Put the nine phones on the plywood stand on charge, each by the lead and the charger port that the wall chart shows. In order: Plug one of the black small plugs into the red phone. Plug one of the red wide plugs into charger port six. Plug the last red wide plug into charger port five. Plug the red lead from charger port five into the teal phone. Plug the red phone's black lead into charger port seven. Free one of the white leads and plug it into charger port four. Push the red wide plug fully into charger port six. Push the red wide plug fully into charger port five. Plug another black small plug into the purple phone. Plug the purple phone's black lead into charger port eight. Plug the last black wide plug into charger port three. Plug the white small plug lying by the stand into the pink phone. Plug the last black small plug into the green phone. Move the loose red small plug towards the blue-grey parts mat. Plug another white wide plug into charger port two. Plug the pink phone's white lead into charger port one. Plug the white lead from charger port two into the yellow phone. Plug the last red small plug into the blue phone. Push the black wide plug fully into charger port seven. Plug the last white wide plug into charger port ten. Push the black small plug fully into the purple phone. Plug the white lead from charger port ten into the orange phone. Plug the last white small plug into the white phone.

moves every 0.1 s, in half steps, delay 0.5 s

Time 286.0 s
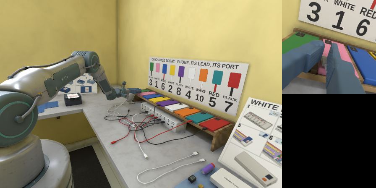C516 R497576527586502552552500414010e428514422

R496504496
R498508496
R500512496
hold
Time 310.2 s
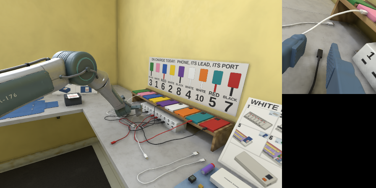C516 R477597490508532594599487496039e440515363

R498506498
R498504498
R498504496
hold
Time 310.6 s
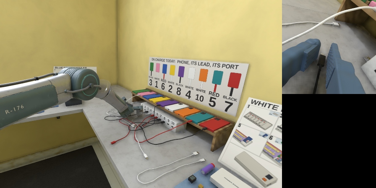C516 R476603499502532595599487502016e441528365

hold
R498506498500500500497
R496506498500500500493
hold
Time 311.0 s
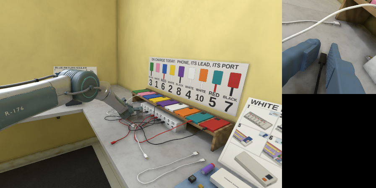C516 R476604499502532595599487502016e441530365

hold
R500498496
R500490496
R500480496
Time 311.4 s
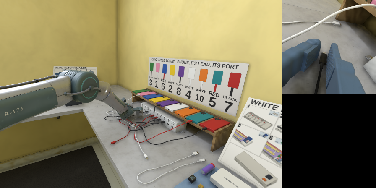C516 R475604499502531595599488502011e441530366

R498470498
R496476498
hold
hold
hold
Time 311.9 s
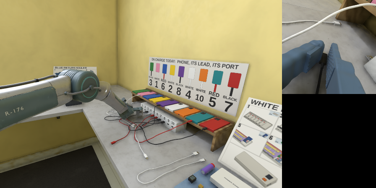C516 R476604499502532595599488502010e441530366

R497476488496502502497
R497458482492504504500
R497456482484510505497
R497476484478516507500
R497484488476520509500
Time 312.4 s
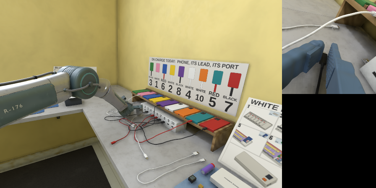C516 R476600499502532595599488502010e441527365

R499484486478522507500
R501482484480526505500
R499480482480528503500
R497478482484532499500
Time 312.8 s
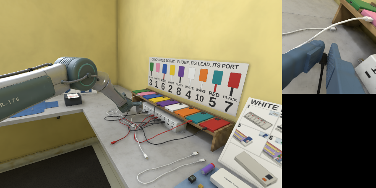C516 R476595496504537593599490499009e440518364

R499476480486536497500
R495480478490536496500
R497480478492536494500
R497480480498534492500
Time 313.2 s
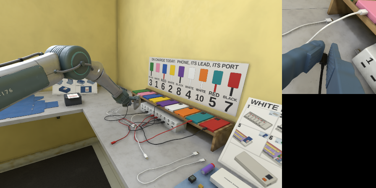C516 R476592494516552584599494485009e435510364

R497478482502534490500
R499478484507534488500
R499478484509534486500
R499478484511532484500
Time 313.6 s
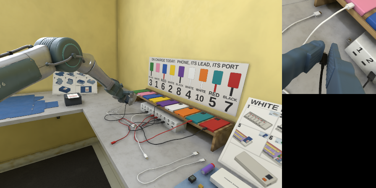C516 R476588492535559572592491463009e428504365

R497478484515530483500
R497478484517526483500
R497478484519524483500
R495470484519520485500
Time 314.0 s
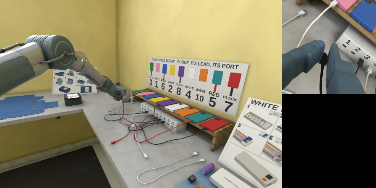C516 R476584488555556562580486442009e421504366

R493470480517516487500
R495476484510510490500
R496488492504504496500
R500496498
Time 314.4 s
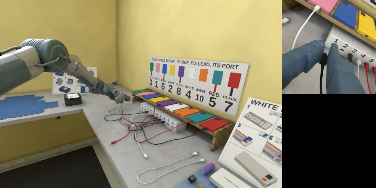C516 R476581486573544553564484425009e415507369

hold
hold
hold
hold
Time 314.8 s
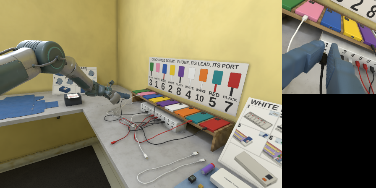C516 R475576483582531548554488417009e411508370

B500506500
B501518500
B501532500
B501544500
B502553500
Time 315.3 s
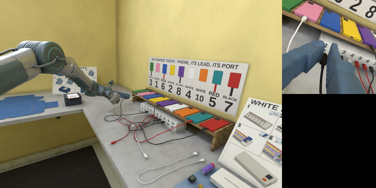C516 R475576483582531548554488416009e411508370

B502559500
B502562500
B502563500
R498494496 B502560500
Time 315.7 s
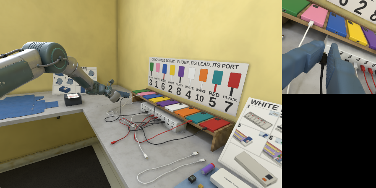C516 R474576492582531548554488416009e410508376

B502553500
B501544500
B501533500
B501520500
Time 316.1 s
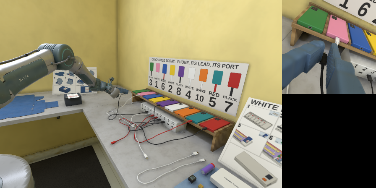C516 R470576516582531548554488416009e406508399

hold
hold
hold
hold
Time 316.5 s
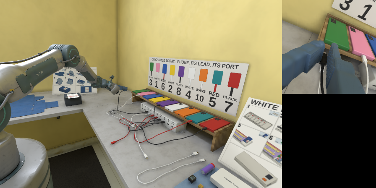C516 R466576536582531548553488416009e403508421

hold
hold
hold
R524496505508502492500
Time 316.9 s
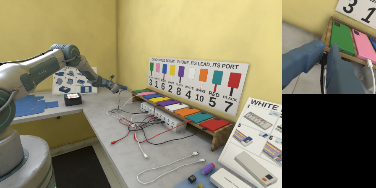C516 R466575539582531548553488416009e402507426

R550496512519504485500
R563502515523504483500
R561496515523504481500
R561494515523504481500
R555496514521504483500
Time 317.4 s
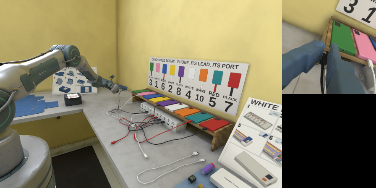C516 R466576539582531548554488416009e402508426

R536500506515502489500
R512504499506500494503
R500508494502500498504
R498510494
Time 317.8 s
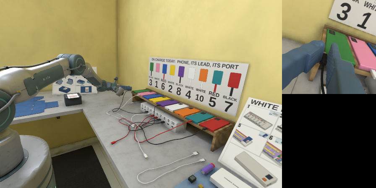C516 R478576543586515549550494413009e407520429

hold
hold
hold
R498504496
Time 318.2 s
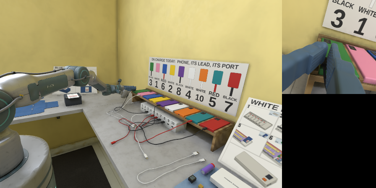C516 R485576546588504548548499412006e410533430

R498500496
hold
hold
R496502494
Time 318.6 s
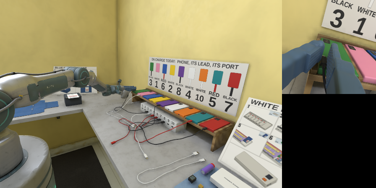C516 R486576545588503548548500412010e411534430

R496504494
R496508496
R498510498
R498510498
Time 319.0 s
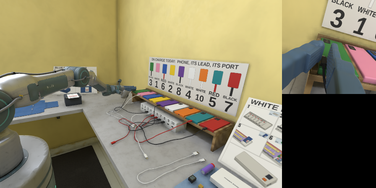C516 R486576545588503548548499412010e411534430

R498510498
hold
hold
R498504498
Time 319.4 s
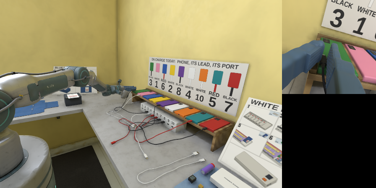C516 R486576545588503548548500412010e411534430

R498500498
hold
hold
R496502496
R494504496
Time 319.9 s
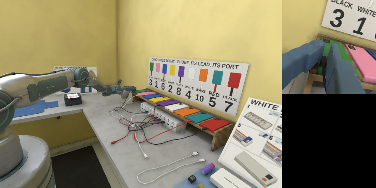C516 R486576545588503548548500412010e411535430

R496508496
R496512498
hold
hold
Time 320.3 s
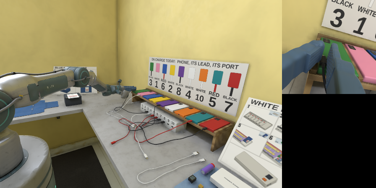C516 R486576545588503548548499412010e411534430

R498506498
R498500498
hold
hold
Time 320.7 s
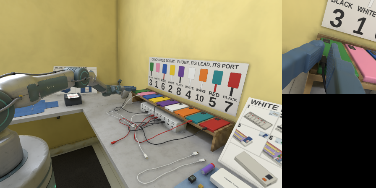C516 R486576545588502548548500412010e411535430

R496502496
R494504496
R496508496
R496512496
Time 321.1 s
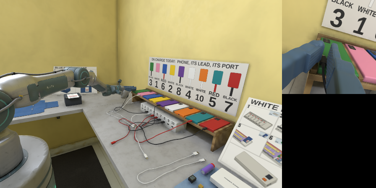C516 R486576545588503548548499412010e411535430

hold
hold
R498512498498500502497
hold
hold
